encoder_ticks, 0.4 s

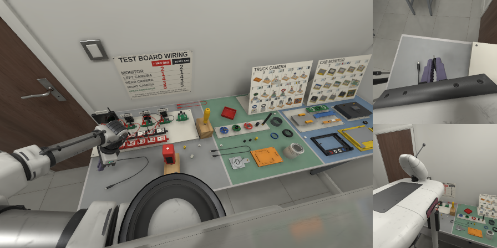R joints -84 108 118 125 -70 -92 26, 516 325 84, -24 59 -77, 93 38 0, 8. Torso joints 674. Base. Head -11 52. Camera 243 -15 658, 60 -12 -79, -20 -98 0
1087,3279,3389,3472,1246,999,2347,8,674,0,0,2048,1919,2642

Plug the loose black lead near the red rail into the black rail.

1010,3258,3208,3402,1022,1053,2367,0,673,0,0,2048,1919,2642
